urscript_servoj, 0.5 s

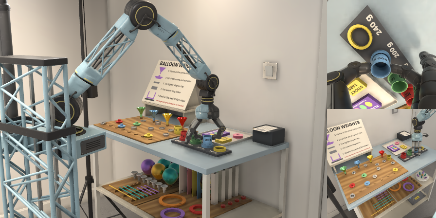R joints 49 35 19 104 -17 43 -144, 597 -375 51, 0 -1 -100, -55 84 0, 38, tips 0 -34 157, 30 99 175, 0 28 160, -30 94 176. Torso joints 452. Camera -1036 -1296 584, 79 57 -20, 58 -81 -1
servoj([0.8617, 0.6167, 0.3364, 1.8176, -0.2927, 0.7534, -2.5182])
rq_move(191)
set_thumb([0.000, -0.034, 0.157])
set_index([0.030, 0.099, 0.175])
set_middle([0.000, 0.028, 0.160])
set_ring([-0.030, 0.094, 0.176])
set_torso([0.452])

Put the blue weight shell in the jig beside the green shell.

servoj([0.8617, 0.6324, 0.3334, 1.8201, -0.2969, 0.7375, -2.5169])
rq_move(216)
set_thumb([0.000, -0.027, 0.155])
set_index([0.030, 0.100, 0.175])
set_middle([0.000, 0.017, 0.157])
set_ring([-0.030, 0.094, 0.177])
